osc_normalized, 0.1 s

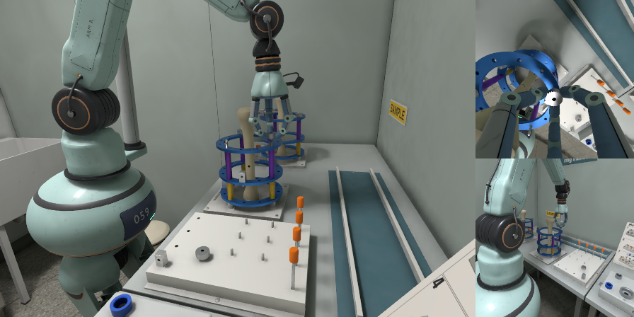R 448 97 189, 3 0 -100, 24 -97 1, 21, tips 0 -20 146, 16 8 146, -16 8 146. Base. Camera 560 -535 349, -29 90 -33, 96 29 -6

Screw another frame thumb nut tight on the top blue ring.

[0.001, 0.001, -0.018, 0.000, 0.000, 0.000, 0.91, 0.000, 0.000, 0.000, 0.000, 0.000, 0.000, 0.000, 0.000, 0.000, 0.000, 0.000, 0.000]
